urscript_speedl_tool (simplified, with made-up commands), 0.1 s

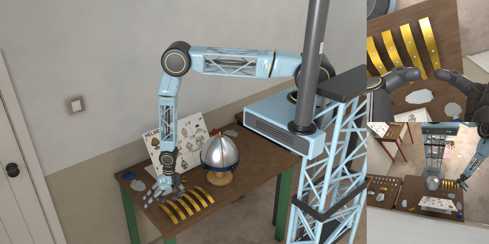R -137 1124 1216, -7 100 0, -96 -7 -27, 23, tips 0 -25 158, 30 125 157, 0 22 160, -30 122 159. Base. Camera 1200, -3 49 87, 100 6 0

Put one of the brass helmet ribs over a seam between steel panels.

speedl(in_tool([0.009, 0.054, 0.035, 0.25, 0.25, -0.86]), a=5)
rq_move(215)
set_thumb([0.000, 0.000, 0.000])
set_index([0.000, 0.000, 0.000])
set_middle([0.000, 0.000, 0.000])
set_ring([0.000, 0.000, 0.000])
set_base([0.000, 0.000, 0.00])
